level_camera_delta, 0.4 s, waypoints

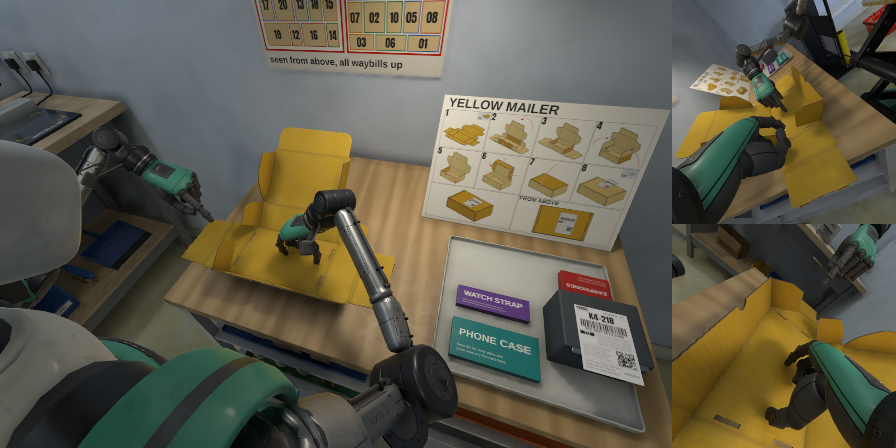R -141 596 451, 0 100 0, -93 0 37, 46, tips 15 6 123, 15 90 124, 6 43 74, -10 40 66, -22 39 59. L -401 503 531, 9 100 -2, -96 9 28, 0, tips 33 -78 95, 28 -110 122, 5 -40 64, -10 -38 59, -22 -37 55. Base. Camera 1392, -7 73 68, 100 9 0

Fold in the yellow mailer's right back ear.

R509460498499501500498t500501500i500500500m500500500r500500500l500500500 L566467484503500511500t500500500i501500499m500501500r500500500l500500500 B500500500
